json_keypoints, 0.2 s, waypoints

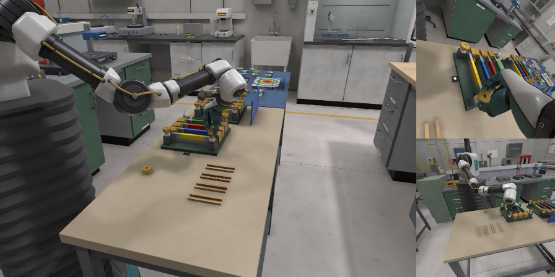R 515 -355 945, -1 1 -100, 26 97 1, 24, tips 15 26 124, 21 65 126, 4 64 126, -12 58 122, -28 60 109. Base. Camera -176 -1062 1381, 62 66 -43, 72 -69 -1
{"arm": {"points": [516.4, -356.5, 1065.1, 509.1, -376.2, 944.9, 520.5, -333.7, 945.3], "thumb": [14.9, 25.7, 124.5], "index": [20.8, 65.2, 125.6], "middle": [4.3, 64.3, 125.6], "ring": [-12.3, 57.5, 121.7], "little": [-28.0, 59.7, 109.5]}, "base": [0.0, 0.0, 0.000]}

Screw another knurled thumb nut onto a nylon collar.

{"arm": {"points": [516.2, -356.3, 1060.3, 510.8, -368.7, 940.2, 518.4, -340.5, 940.4], "thumb": [15.4, 30.1, 123.5], "index": [20.8, 60.8, 124.7], "middle": [4.4, 61.8, 125.0], "ring": [-12.4, 58.4, 121.7], "little": [-27.9, 60.6, 109.5]}, "base": [-0.4, -0.3, 0.000]}
